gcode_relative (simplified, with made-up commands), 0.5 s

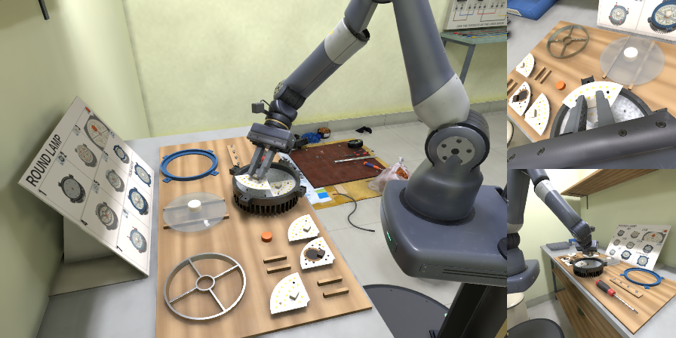R 496 9 105, 31 68 -67, 91 -41 1, 17. Camera 384 696 545, 15 -84 -52, -99 -16 -2

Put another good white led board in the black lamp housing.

G91 G1 X-3.7 Y-3.5 Z-11.9 A0.1 B-0.2 C0.7 S0.0
